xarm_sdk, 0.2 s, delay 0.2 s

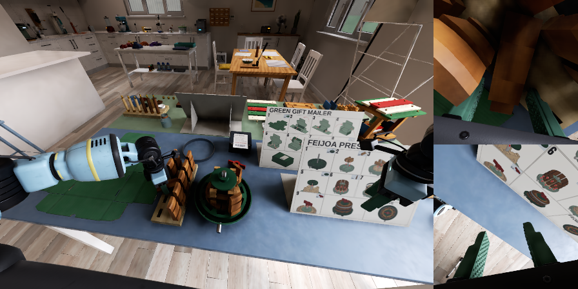R 419 -375 221, 1 -1 -100, 78 -63 1, 48. L 490 271 49, -1 -1 -100, -82 -57 1, 58. Base. Camera 183 10 588, 73 9 -67, 12 -99 0
right.set_servo_cartesian([418.8, -375.4, 220.8, 179.4, 0.0, 51.0])
right.set_gripper_position(369)
left.set_servo_cartesian([489.9, 271.1, 48.6, 179.2, -0.5, -55.1])
left.set_gripper_position(449)
base.move(0.0, 0.0, 0.0)

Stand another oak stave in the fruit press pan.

left.set_servo_cartesian([489.8, 271.7, 39.6, 179.2, -0.5, -55.2])
